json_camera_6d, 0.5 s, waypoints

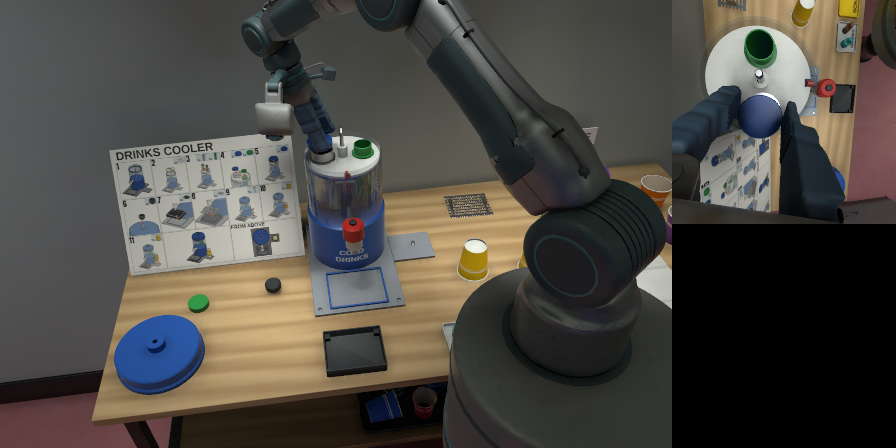R -30 -165 1166, 38 77 51, -16 60 -78, 52. Base. Camera 936, -6 -77 -64
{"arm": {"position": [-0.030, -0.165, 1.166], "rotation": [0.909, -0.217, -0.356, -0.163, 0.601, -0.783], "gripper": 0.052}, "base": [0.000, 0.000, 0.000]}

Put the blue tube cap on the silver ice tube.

{"arm": {"position": [-0.027, -0.154, 1.175], "rotation": [0.910, -0.222, -0.350, -0.155, 0.602, -0.784], "gripper": 0.043}, "base": [-0.001, 0.001, 0.000]}
